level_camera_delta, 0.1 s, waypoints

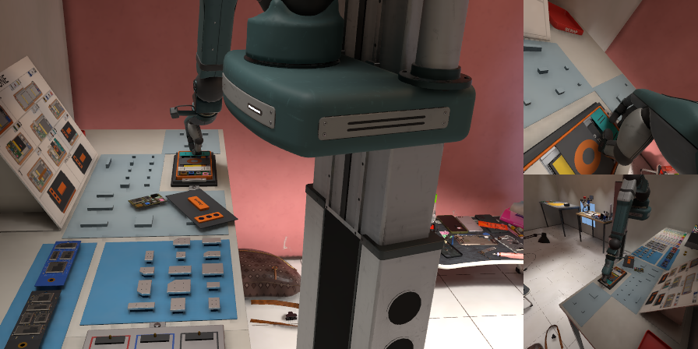R -162 506 1371, -1 100 0, -32 0 95, 6, tips 17 32 107, 18 63 110, 6 43 74. Base. Camera 527, 1 38 93, 100 -3 0

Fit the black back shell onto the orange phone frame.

R500499500500500500498t500500500i500497498m499500501 B500500500
